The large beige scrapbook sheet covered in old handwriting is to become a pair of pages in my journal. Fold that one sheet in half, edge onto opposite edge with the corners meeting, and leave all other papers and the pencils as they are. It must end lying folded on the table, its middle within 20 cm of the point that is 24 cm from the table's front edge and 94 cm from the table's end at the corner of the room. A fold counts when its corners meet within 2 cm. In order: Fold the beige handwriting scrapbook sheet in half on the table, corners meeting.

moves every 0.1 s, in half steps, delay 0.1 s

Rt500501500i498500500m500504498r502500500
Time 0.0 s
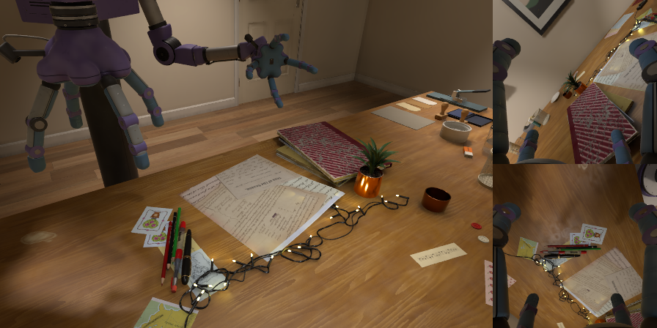C532 R438568368500600500565500576195t500390679i609500679m500609679r391500679 L528575502526507404403502474195t500610679i610500679m500390679r390500679

Rt500506502i497500500m500515493r503500500
Rt500511503m500516492
Rt500511503i496500500m500516492r504500500
Rt500509502i496500500m500513492r504500500
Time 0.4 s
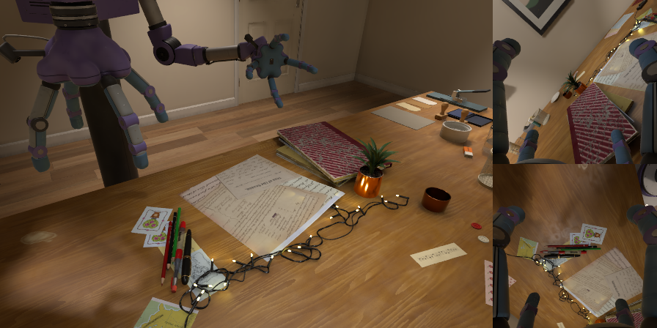C532 R438568368500600500565500576195t500400682i606500679m500625672r394500679 L528575502526507404403502474195t500610679i610500679m500390679r390500679

Rt500507501i495500500m500512492r505500500
Rt500506500i495500500m500510492r505500500
Rt500505500i494500500m500508493r506500500
Rt500505500i494500500r506500500
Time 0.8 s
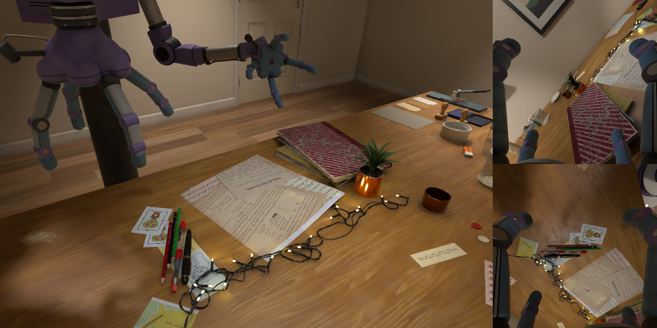C532 R438568368500600500565500576195t500408682i599500679m500637663r401500679 L528575502526507404403502474195t500610679i610500679m500390679r390500679

Rt500506500i494500500r506500500
Rt500506500i494500500r506500500
Rt500505499i495500499r505500499
Rt500505499
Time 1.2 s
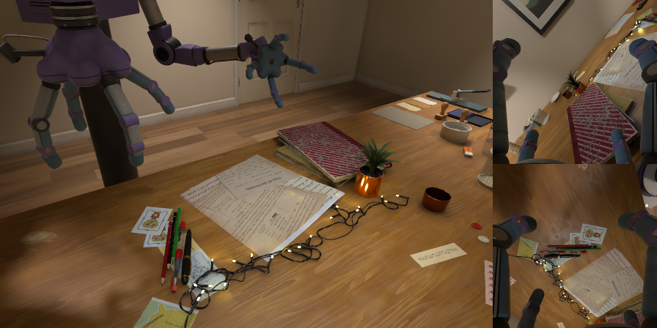C532 R438568368500600500565500576195t500415682i591500679m500639661r409500679 L528575502526507404403502474195t500610679i610500679m500390679r390500679

Rt500506499i499500500r501500500
Rt500507499
R501500502t500507498
R501502504502500499500t500507498
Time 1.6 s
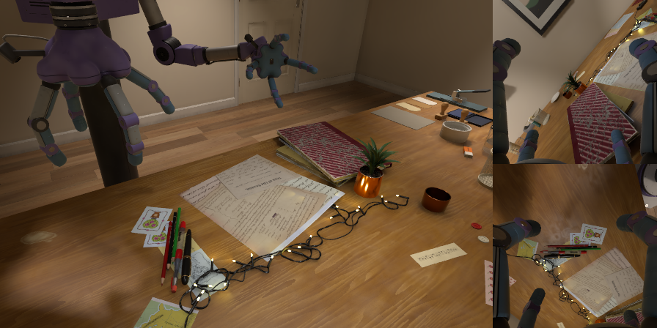C532 R438568368500600500565500576195t500422681i590500679m500639661r410500679 L528575502526507404403502474195t500610679i610500679m500390679r390500679

R504504505503500497500t500507498
R505506507504502494500t500508498
R507508508506502493500t500507498
R509510512508502493500
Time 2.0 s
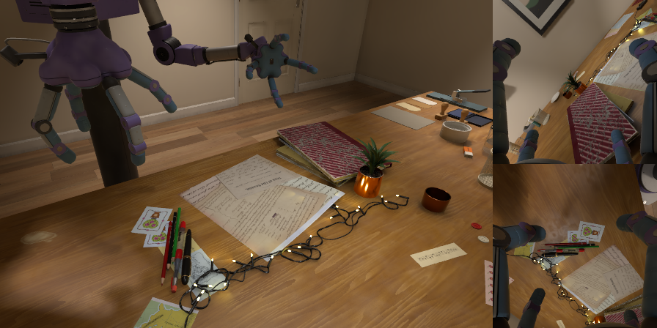C532 R439569369503600503565495576186t500433678i590500679m500639661r410500679 L528575502526507404403502474195t500610679i610500679m500390679r390500679

R510510513510502492500
R510510515510502492500
R515510516511502489500t500499500
R516510519513504489500
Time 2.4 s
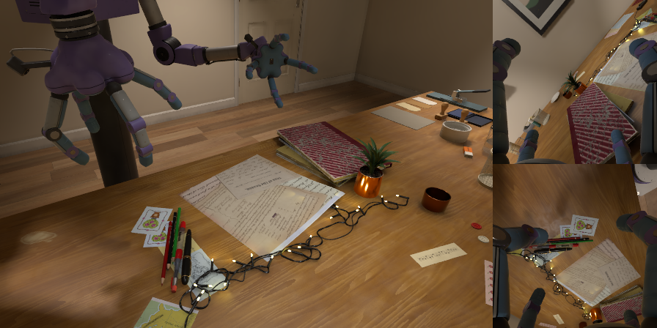C532 R441571372509599509566487574184t500435677i590500679m500639661r410500679 L528575502526507404403502474195t500610679i610500679m500390679r390500679

R517512521514504486500
R520512522513504484500
R522510524515506483500
R525508525517506483500
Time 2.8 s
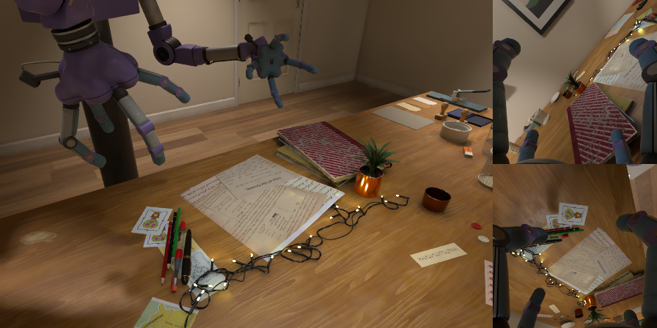C532 R446573378521596520566471569185t500434677i590500679m500639661r410500679 L528575502526507404403502474195t500610679i610500679m500390679r390500679

R527508526517506483500
R529508525518508480500
R531506524517508478500
R533504524519510477500
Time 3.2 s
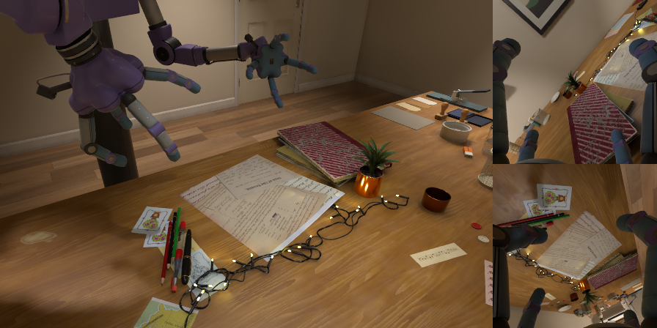C532 R452575384533590530565456562185t500434677i590500679m500639661r410500679 L528575502526507404403502474195t500610679i610500679m500390679r390500679

R534502526521512477500
R535498523521512477500
R537496522520512475500
R540496519520514475500
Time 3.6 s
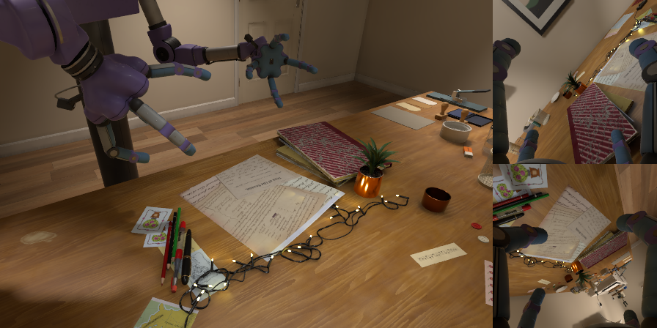C532 R461574390552576540560435547185t500434677i590500679m500639661r410500679 L528575502526507404403502474195t500610679i610500679m500390679r390500679

R539494517522518474500
R537492513523520476500
R539490511523520476500
R539488506522520474500
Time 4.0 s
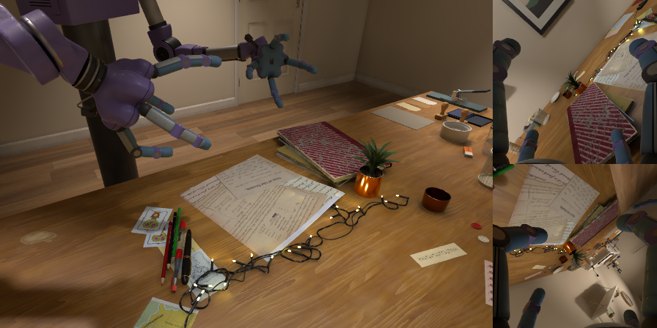C532 R469571393569558543552419527185t500434677i590500679m500639661r410500679 L528575502526507404403502474195t500610679i610500679m500390679r390500679

R537488503524522473500
R537488501525524475500
R533490496525526477500
R531490492524526480500
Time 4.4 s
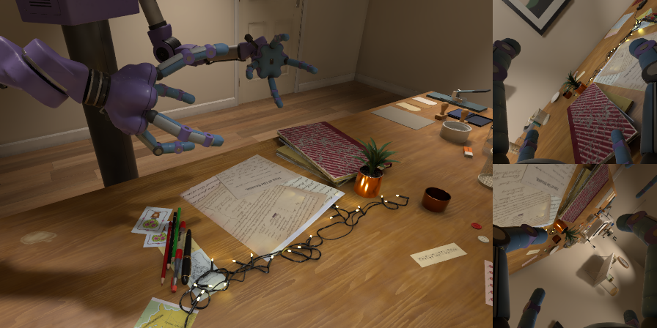C532 R478568393585537538539408503185t500434677i590500679m500639661r410500679 L528575502526507404403502474195t500610679i610500679m500390679r390500679

R530492488524528480500
R527496487526530479500
R524500484528530483500
R521504483528530485500
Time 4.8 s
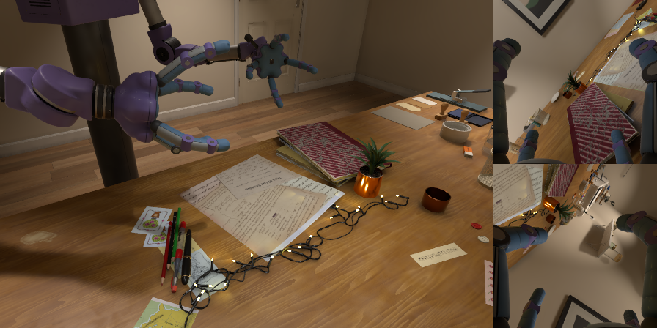C532 R483566390594521527526405481185t500434677i590500679m500639661r410500679 L528575502526507404403502474195t500610679i610500679m500390679r390500679

R519510482529530486500
R517514483530530488500
R515520483531530490500
R514526486531530492500
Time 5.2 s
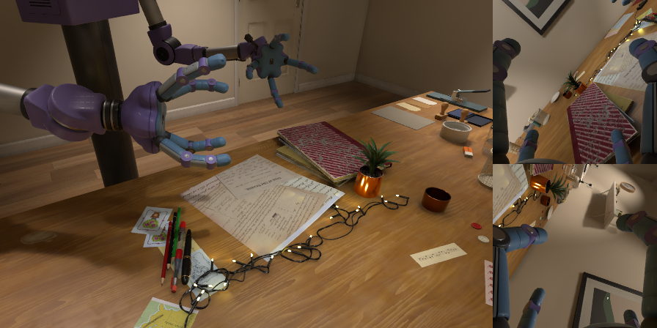C532 R487568386599508509511411456185t500434677i590500679m500639661r410500679 L528575502526507404403502474195t500610679i610500679m500390679r390500679

R511532489532528494500
R510538494533528496500
R510542498533526498500
R510546505534524500500
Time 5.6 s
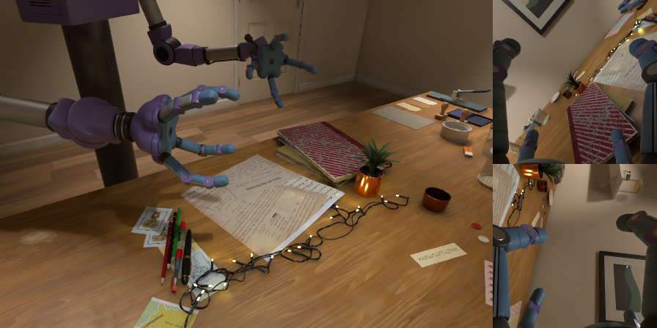C532 R490576383599505487495426432185t500434677i590500679m500639661r410500679 L528575502526507404403502474195t500610679i610500679m500390679r390500679

R510552509534524504500
R512554515533524507500
R514556520530522510500
R517558526527518513500
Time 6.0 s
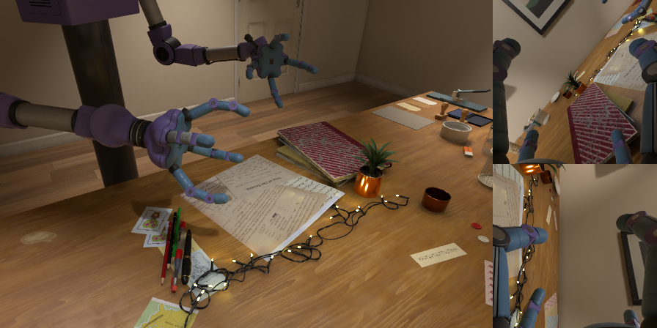C532 R492586385596512474485442420185t500434677i590500679m500639661r410500679 L528575502526507404403502474195t500610679i610500679m500390679r390500679

R518558529524516517500
R519552531517514521500
R518546529510512526500
R517538528506508528500
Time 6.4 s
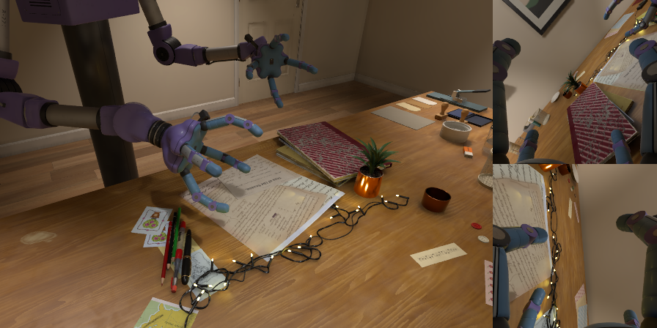C532 R496600392588531465483453414185t500434677i590500679m500639661r410500679 L528575502526507404403502474195t500610679i610500679m500390679r390500679

R515532526503504529500
R512526525501502530500
R509522524499500530500
R509516522496498529500
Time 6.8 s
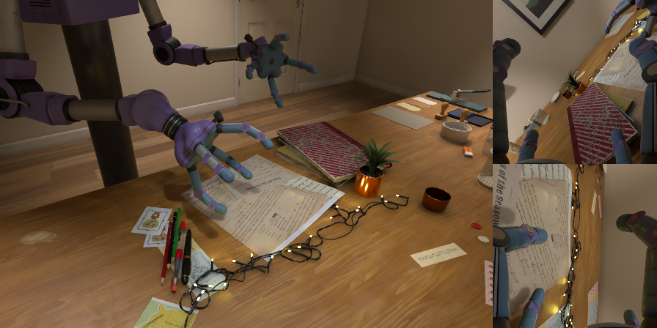C532 R499606397580547464490450414185t500434677i590500679m500639661r410500679 L528575502526507404403502474195t500610679i610500679m500390679r390500679

R505514524496498529500
R504510526498496529500
R504506526498494527500
R502506527498494527500
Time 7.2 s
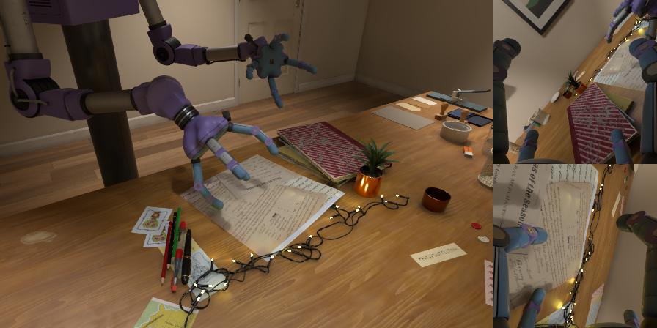C532 R499610403569563464505447415185t500434677i590500679m500639661r410500679 L528575502526507404403502474195t500610679i610500679m500390679r390500679

R500502528498492527500
R498500529498492527500
R498498529499492524500
R498496529499490524500
